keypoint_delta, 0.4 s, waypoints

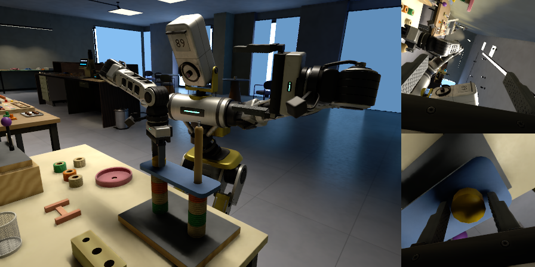R -132 313 755, 0 100 0, -45 0 89, 56. L 81 34 522, -86 -2 51, -5 -99 -13, 110. Base. Camera 533, 1 28 96, 100 -2 0

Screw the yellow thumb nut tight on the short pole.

R501500500539500553459499447 L500500500 B500500500
